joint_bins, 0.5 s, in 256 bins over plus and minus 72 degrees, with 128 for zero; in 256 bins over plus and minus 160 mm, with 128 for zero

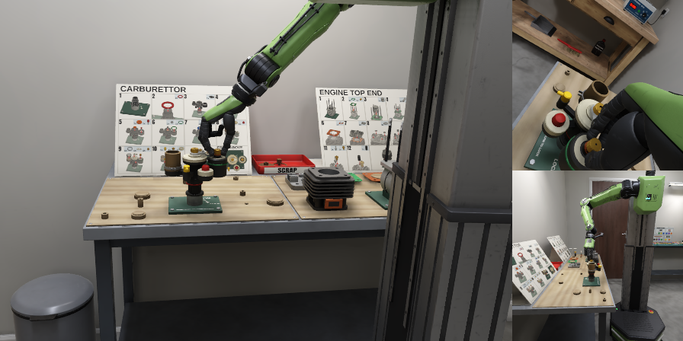R joints -53 70 111 -22 71, 290 -407 145, 0 0 -100, 100 -2 0, 12, tips 14 32 125, 24 60 126, 6 59 125, -10 40 65. Torso joints 858. Base. Camera 220 719 414, -2 -96 -27, -100 1 4

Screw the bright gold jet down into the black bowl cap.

128 128 128 128 128 0 129 139 123 127 123 125 127 124 125 128 128 124 128 128 128 128
